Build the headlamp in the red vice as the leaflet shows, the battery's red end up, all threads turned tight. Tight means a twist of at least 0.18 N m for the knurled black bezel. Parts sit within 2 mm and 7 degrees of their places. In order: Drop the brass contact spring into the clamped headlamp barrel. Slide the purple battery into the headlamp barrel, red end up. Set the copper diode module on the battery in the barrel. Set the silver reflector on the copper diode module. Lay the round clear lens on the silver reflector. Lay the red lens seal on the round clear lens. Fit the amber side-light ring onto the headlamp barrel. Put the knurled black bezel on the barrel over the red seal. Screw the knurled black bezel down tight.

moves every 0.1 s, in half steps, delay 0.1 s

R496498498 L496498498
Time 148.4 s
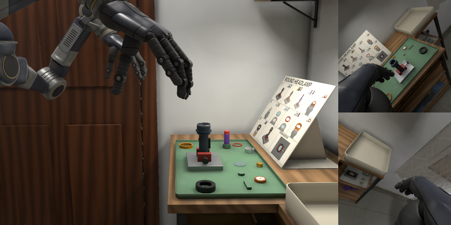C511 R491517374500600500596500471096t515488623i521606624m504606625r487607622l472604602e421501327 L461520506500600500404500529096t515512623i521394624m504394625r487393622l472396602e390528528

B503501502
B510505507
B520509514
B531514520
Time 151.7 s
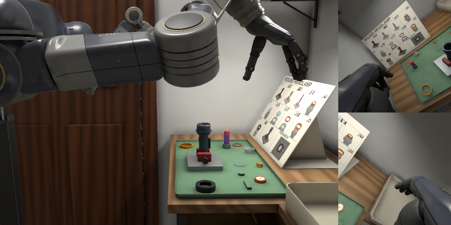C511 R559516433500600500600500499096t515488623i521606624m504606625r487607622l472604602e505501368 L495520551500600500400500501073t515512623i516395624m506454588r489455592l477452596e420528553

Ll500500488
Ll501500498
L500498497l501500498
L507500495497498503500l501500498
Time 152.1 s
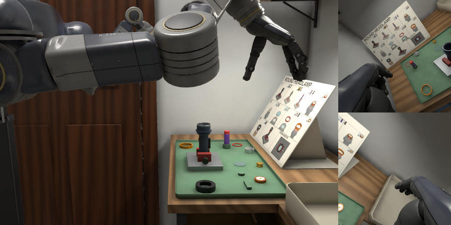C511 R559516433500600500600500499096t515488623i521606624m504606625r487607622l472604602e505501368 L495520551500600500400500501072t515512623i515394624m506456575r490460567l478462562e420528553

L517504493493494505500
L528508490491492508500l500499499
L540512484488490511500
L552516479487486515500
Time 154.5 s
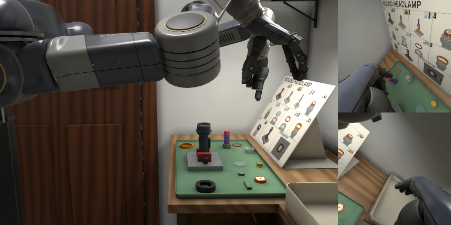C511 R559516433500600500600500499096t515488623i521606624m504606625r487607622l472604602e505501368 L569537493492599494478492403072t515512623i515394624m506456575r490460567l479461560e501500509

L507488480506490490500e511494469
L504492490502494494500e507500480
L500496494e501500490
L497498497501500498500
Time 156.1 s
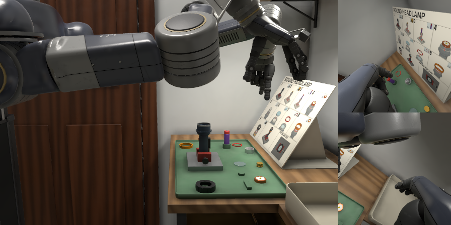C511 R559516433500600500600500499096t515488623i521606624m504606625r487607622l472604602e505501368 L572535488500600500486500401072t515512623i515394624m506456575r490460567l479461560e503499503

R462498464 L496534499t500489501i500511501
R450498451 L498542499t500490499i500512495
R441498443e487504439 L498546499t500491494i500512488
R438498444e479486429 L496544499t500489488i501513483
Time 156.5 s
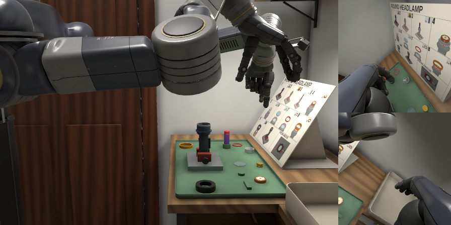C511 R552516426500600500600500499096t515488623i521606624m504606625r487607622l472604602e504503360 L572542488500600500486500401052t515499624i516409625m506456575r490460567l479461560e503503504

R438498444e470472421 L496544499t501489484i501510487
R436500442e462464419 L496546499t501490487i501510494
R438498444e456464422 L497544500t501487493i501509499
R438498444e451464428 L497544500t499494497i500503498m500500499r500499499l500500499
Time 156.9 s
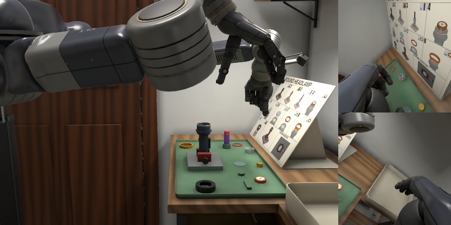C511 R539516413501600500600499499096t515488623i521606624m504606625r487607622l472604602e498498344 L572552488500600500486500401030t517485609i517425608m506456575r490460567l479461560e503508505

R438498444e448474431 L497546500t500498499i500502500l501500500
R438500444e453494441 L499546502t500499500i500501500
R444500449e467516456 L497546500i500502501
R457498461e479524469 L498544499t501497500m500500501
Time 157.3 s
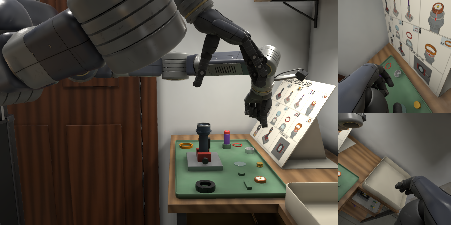C511 R526517401500600500600500499096t515488623i521606624m504606625r487607622l472604602e487493329 L572562488500600500486500401021t516479606i517430608m506456574r490460566l479461560e503514505

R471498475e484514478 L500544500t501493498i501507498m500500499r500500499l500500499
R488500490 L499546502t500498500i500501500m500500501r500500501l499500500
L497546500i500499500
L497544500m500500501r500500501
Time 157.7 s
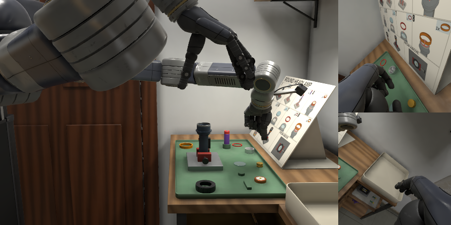C511 R520516395500600500600500499096t515488623i521606624m504606625r487607622l472604602e483496323 L572572488500600500486500401013t517473606i518434607m506456574r490460565l479461559e503519505

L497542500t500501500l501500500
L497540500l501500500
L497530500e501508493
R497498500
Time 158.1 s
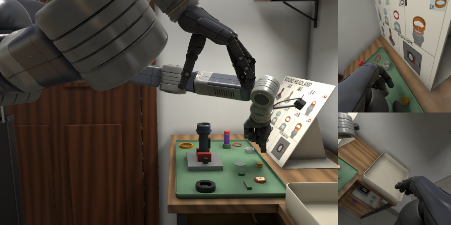C511 R520517395500600500600500499096t515488623i521606624m504606625r487607622l472604602e483496324 L572582488500600500486500401016t517475606i517431607m506456575r490460566l479461560e502524503

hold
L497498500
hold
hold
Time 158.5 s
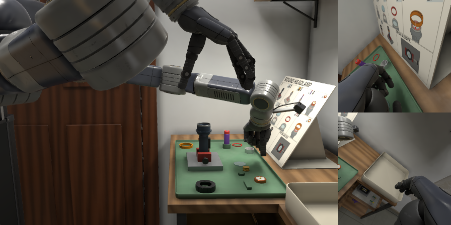C511 R520516395500600500600500499096t515488623i521606624m504606625r487607622l472604602e483496324 L572584488500600500486500401016t517475606i517431607m506456575r490460566l479461560e502524503

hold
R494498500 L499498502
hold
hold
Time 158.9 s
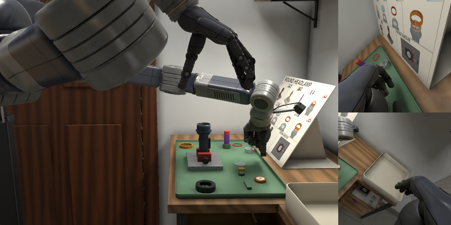C511 R519516395500600500600500499096t515488623i521606624m504606625r487607622l472604602e483496324 L572584488500600500486500401016t517475606i517431607m506456575r490460566l479461560e502524503

hold
L488494495500514500500
L479492490500530500500
L474494488500536500500
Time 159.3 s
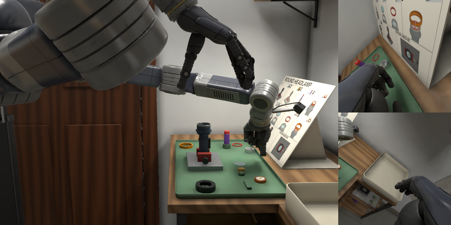C511 R519516395500600500600500499096t515488623i521606624m504606625r487607622l472604602e483496324 L571584487500600500482500402016t517475606i517431607m506456575r490460566l479461560e502524505

L473496485500536500500
L473498485500538500500
L473498485500538500500
L473498485499536502500e481496534
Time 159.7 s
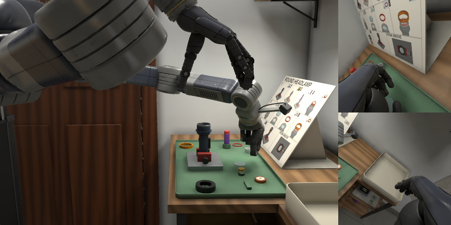C511 R519516395500600500600500499096t515488623i521606624m504606625r487607622l472604602e483496324 L566583484500600501456501410016t517475606i517431607m506456575r490460566l479461560e497525515

L473498485499536502500e482492532
L473498485500536500500
L473500485500536500500
L473500485500536500500
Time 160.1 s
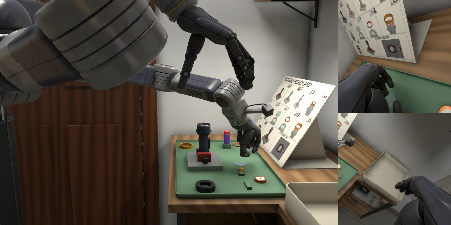C511 R519516395500600500600500499096t515488623i521606624m504606625r487607622l472604602e483496324 L560583481500600500433500426016t517475606i517431607m506456575r490460566l479461560e493524522

L473502485498536499500
L475502486498536499500e479494527
L478504489500532500500
L485502493500520500500
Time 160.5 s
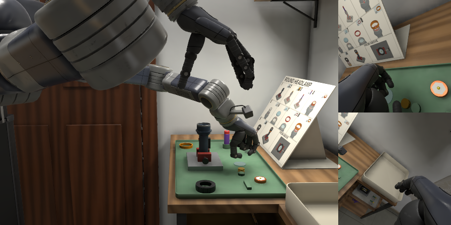C511 R519516395500600500600500499096t515488623i521606624m504606625r487607622l472604602e483496324 L555583478500600500415500447016t517475606i517431607m506456575r490460566l479461560e488524529

hold
hold
hold
hold
L500512500
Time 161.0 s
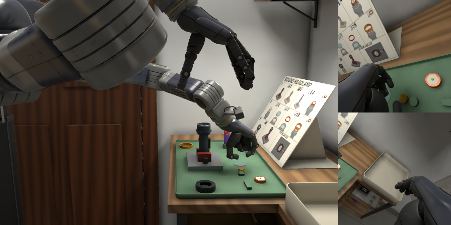C511 R519516395500600500600500499096t515488623i521606624m504606625r487607622l472604602e483496324 L553584477500600500411500455016t517475606i517431607m506456575r490460566l479461560e486524531

L500526500
L498536499
L498536499
L498528499
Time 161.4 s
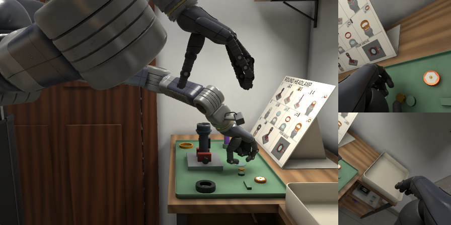C511 R519516395500600500600500499096t515488623i521606624m504606625r487607622l472604602e483496324 L554589477500600500411500455016t517475606i517431607m506456575r490460566l479461560e486527530

L497516500
L497506500
hold
hold
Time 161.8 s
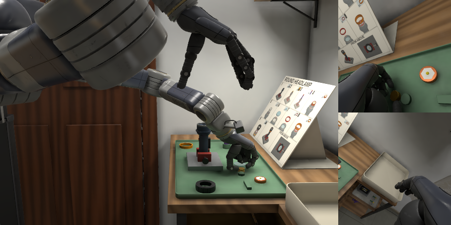C511 R519516395500600500600500499096t515488623i521606624m504606625r487607622l472604602e483496324 L554593477500600500411500455016t517475606i517431607m506456575r490460566l479461560e486529529

Lt500496500i500504500
Lt501495500
Li501505500
Li500505500
Li501505500
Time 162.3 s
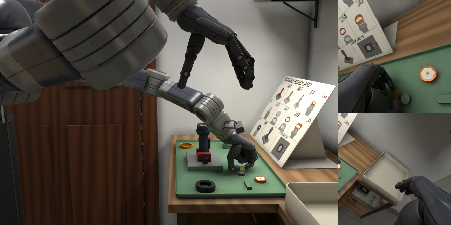C511 R519516395500600500600500499096t515488623i521606624m504606625r487607622l472604602e483496324 L554593477500600500411500455010t517471606i517435608m506456574r490460566l479461560e486529529

Lt500498500i501505500
Lt500497500i501505500
Lt500500499i500501499
Lt500497498i500503498m500500497r500500497l500499498
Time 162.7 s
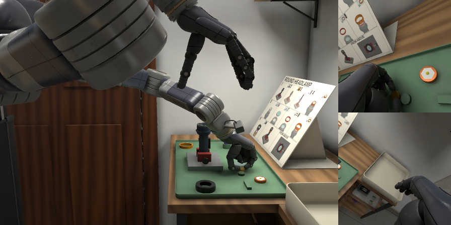C511 R519516395500600500600500499096t515488623i521606624m504606625r487607622l472604602e483496324 L554593477500600500411500455007t518470607i518439608m506456574r490460566l479461560e486529529

Ll501500497
Lt500496498i500505498m500500497r500500497
Li501505498m500500497r500500497l500500498
Lm500500497r500500497l500500498
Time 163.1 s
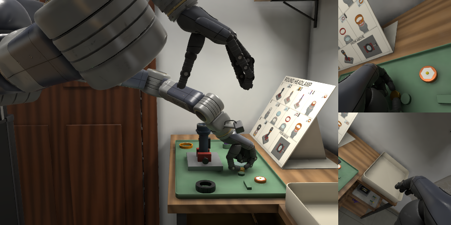C511 R519516395500600500600500499096t515488623i521606624m504606625r487607622l472604602e483496324 L554593477500600500411500455007t518469607i518438608m506456572r490460564l479461557e486529529

Lm500500497r500500497l500500498
Lm500500497r500500497l501499498
L500498500
L497488500m500500497r500499498l500499498e504490498
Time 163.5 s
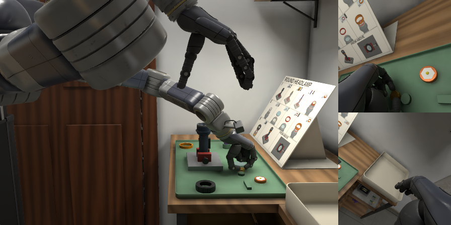C511 R519516395500600500600500499096t515488623i521606624m504606625r487607622l472604602e483496324 L554593477500600500411500455007t518469607i518438608m506456568r490460560l479461555e486529529

L496472502e503482503
L489450506500504500500e495472515
L483430514500506500500m500499499r499499499l500499499e489466522
L473416519500508500500e480454533
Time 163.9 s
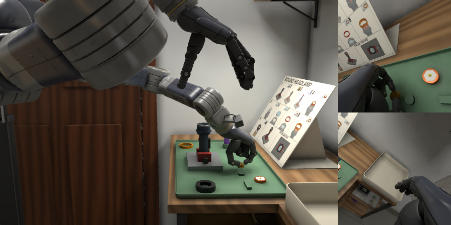C511 R519516395500600500600500499096t515488623i521606624m504606625r487607622l472604602e483496324 L553588477500600500410500456007t518469607i518438608m506456565r490459558l479460553e485525531

L468412522499510502500
L461412527499510502500
L456418533500510500500
L449426538500510500500e446462541
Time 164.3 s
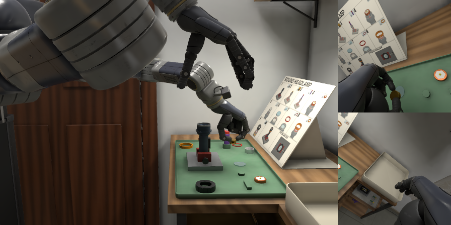C511 R519516395500600500600500499096t515488623i521606624m504606625r487607622l472604602e483496324 L546569482500600500408500462008t518469607i518438608m506455564r490458558l478459552e479516539

L442436542502510501500e436464543
Re500500500 L434452546502510501500e424476542
L434472546500510500500e416494541
L450496536e430506529
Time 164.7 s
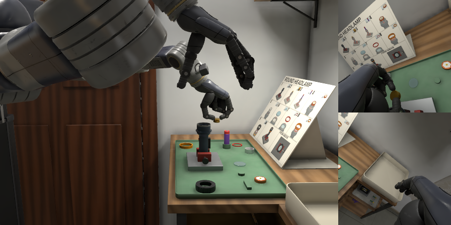C511 R519516395500600500600500499096t515488623i521606624m504606625r487607622l472604602e483496323 L534555491500600500405500469008t518469607i518438608m506455564r490458558l478459552e464509549

L470512522499504502500
L486514507
hold
hold
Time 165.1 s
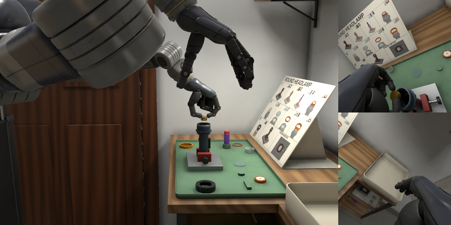C511 R519516395500600500600500499096t515488623i521606624m504606625r487607622l472604602e483496323 L527556497500600500404500473008t518469607i518438608m506455564r490458558l478459552e454511553

hold
hold
L497504497
L497512495
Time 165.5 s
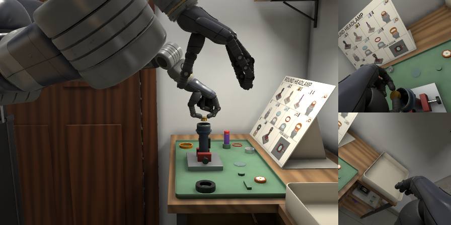C511 R519516395500600500600500499096t515488623i521606624m504606625r487607622l472604602e483496323 L527556496500600500404500473008t518469607i518438608m506455564r490458558l478459552e454511553

L497516495
L498514499
L498514499
L498510499t500498499i501504498
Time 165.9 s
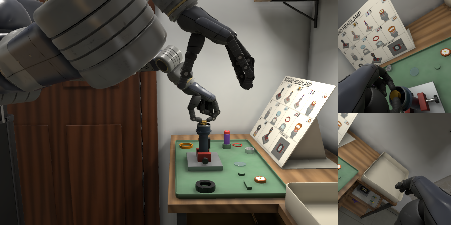C511 R519516395500600500600500499096t515488623i521606624m504606625r487607622l472604602e483496323 L527559496500600500404499473008t518469607i518438608m506455564r490458558l478459552e454513553

L498504499t500499500i500502500
Lt500501500i500499500
Lt500502500i500497500
Lt500504500i500496500
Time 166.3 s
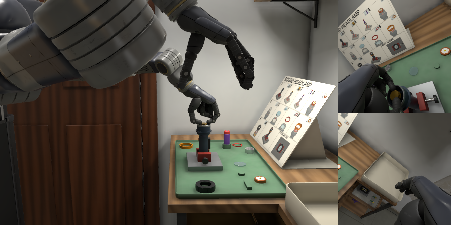C511 R519516395500600500600500499096t515488623i521606624m504606625r487607622l472604602e483496323 L527561496500600500404500473008t518470607i518439608m506455564r490458558l478459552e454514553

Lt499505500i499495500
Lt500503500i499495501
Li499496500
hold
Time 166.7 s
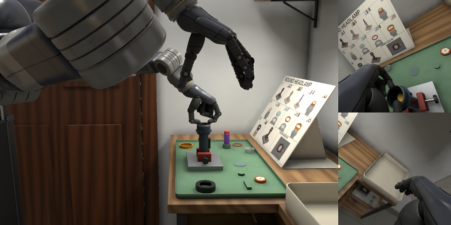C511 R519516395500600500600500499096t515488623i521606624m504606625r487607622l472604602e483496323 L527561496500600500404500473015t517474607i518434608m506455564r490458558l478459552e454514553

hold
hold
L497488500
L494476500502500504500
Re500500500 L480466499502500510500m500501504r500500502l500501502e506468500
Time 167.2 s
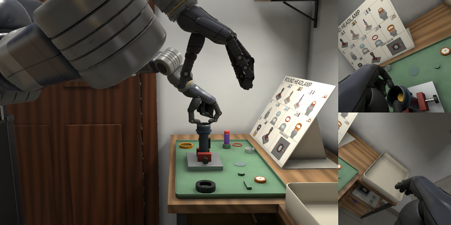C511 R519516395500600500600500499096t515488623i521606624m504606625r487607622l472604602e483496323 L526560496500600500404499473016t518474607i517432608m506455564r490458558l478459552e454513553

Re500500500 L461460496502500513500i500501500m500501507e500462500
L444466497503500515500t499499500m500501507r500501506l500502505e492464501
L438476499503498518500m500500505
L446486498503498515500m500500503r500501505l500500503
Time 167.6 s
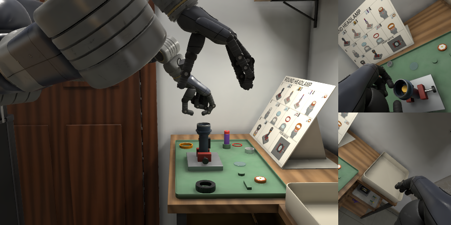C511 R519516395500600500600500499096t515488623i521606624m504606625r487607622l472604602e483496324 L519553496491600501404491473015t518474607i517432608m506456570r490459560l478460555e453506553

L462492499501500511500m500500502r500500502l501500502
L479498500r500500502l501500502
L493500499500500503500m500500501
hold
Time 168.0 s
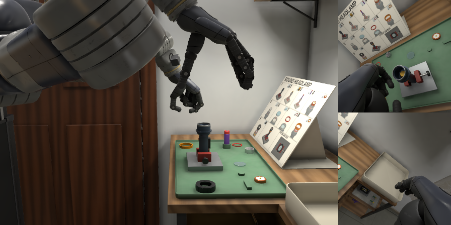C511 R519516395500600500600500499096t515488623i521606624m504606625r487607622l472604602e483496324 L510551496483598502405484472014t517473607i517432608m506457574r490459565l479461558e451504553

L498498499
Lt501500500
Lt513494502i500492503m500500506r500501501
Lt536477500i500466509m498490531r500502515l501502505
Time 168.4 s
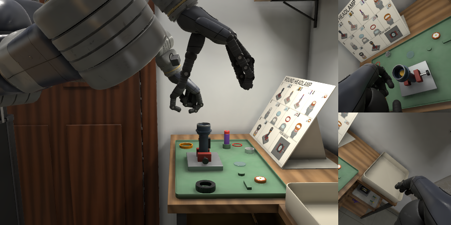C511 R519516395500600500600500499096t515488623i521606624m504606625r487607622l472604602e483496324 L510551495482598502406483472014t518473607i517432608m506457574r490460566l479461559e452504553

Lt546458489i502440500m497447551r497477547l497494529
Lt536445475i506439487m498403529r492425548l488459544
Lt508444467i508460481m500402495r493396513l476426525
Lt490460473i508485489l483426498
